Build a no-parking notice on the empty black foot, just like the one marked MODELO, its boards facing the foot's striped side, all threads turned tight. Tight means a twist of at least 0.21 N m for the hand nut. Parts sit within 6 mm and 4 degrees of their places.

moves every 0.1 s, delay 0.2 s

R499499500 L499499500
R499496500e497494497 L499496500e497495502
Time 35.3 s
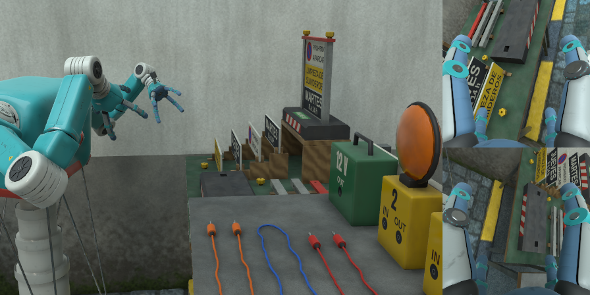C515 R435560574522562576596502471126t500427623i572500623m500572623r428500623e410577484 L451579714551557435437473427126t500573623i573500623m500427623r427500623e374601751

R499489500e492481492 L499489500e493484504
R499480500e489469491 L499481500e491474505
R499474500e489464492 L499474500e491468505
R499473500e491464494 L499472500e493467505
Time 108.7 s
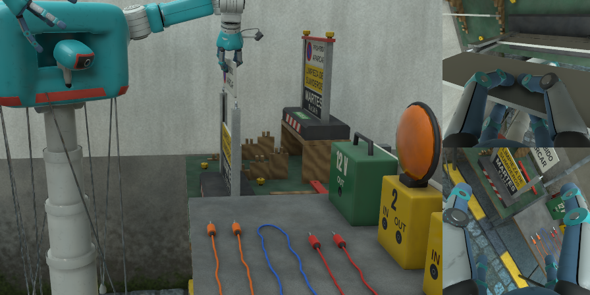C515 R402501552568562539549502413126t500427623i572500623m500572623r428500623e309504508 L509534631496593537578526444007t500511622i512500620m500491622r491500622e506480683

L499512501500499500500i484505490m499517489r521505484
L499511501i484505490m499517489r521505484
L499509501i484505490m499517489r522505484
L500508501i484505491m498517490r522505485
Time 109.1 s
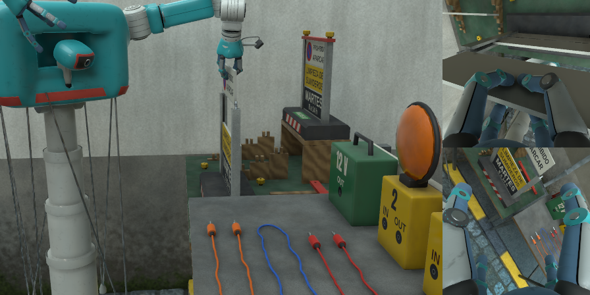C515 R402501552568562539549502413126t500427623i572500623m500572623r428500623e309504508 L509540631495593537579527444007t500511622i512500620m500491622r491500622e506483683

L500506500i484505491m498517490r522505485
L499504500i484505491m498517490r522505485
L499502501i484505490m498517489r522505484
L499501501i484506490m498517489r522505484
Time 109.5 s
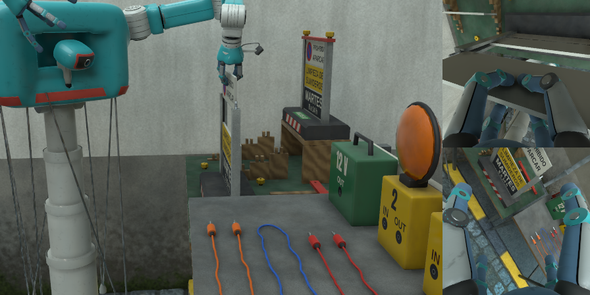C515 R402501552568562539549502413126t500427623i572500623m500572623r428500623e309504508 L509544631495593537579527444007t500511622i512500620m500491622r491500622e507484682

Li484506490m498517489r522505484
Li484506490m498516490r522505484
Li484506490m498516490r522506484
Li484506490m498516490r522506484
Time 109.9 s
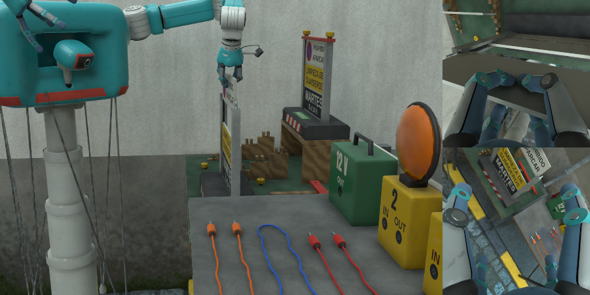C515 R402501552568562539549502413126t500427623i572500623m500572623r428500623e309504508 L509545631495593537579527444007t500511622i512500620m500491622r491500622e507485682

L500500500i484506490m498516490r522506484
L500503500i484506490m498516490r522506484
L499510501500500501500i484506490m498516490r522506484
L499517501i484506490m498516490r522506484
L499523501i484506490m498516490r522506484
L499528501i484506490m498516490r521506484
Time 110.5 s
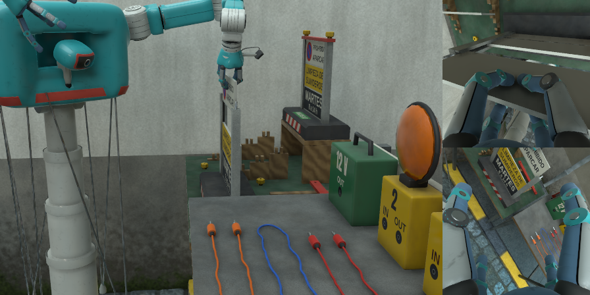C515 R402501552568562539549502413126t500427623i572500623m500572623r428500623e309504508 L509548631494593537578527444007t500511622i512500620m500491622r491500622e507486682

L499527501i484506490m498516490r521506484
L500523501500501500500i484506490m498516490r521506484
L500517501i484506490m498516490r521506484
L499511501i484506490m498515491r521506485
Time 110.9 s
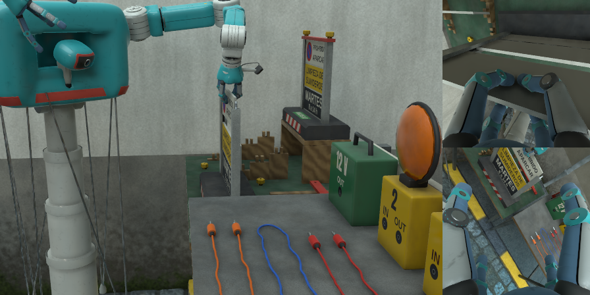C515 R402501552568562539549502413126t500427623i572500623m500572623r428500623e309504508 L509561631494593537578528444007t500511622i512500620m500491622r491500622e508492680

L499506500t500490495i492503496m499508496r512502494
L499502500t500501500i499500500m500501500r501500500
L499500501t500501500i502500500m500499500r499500500
Lt500502500i503500500m500497500r497500500
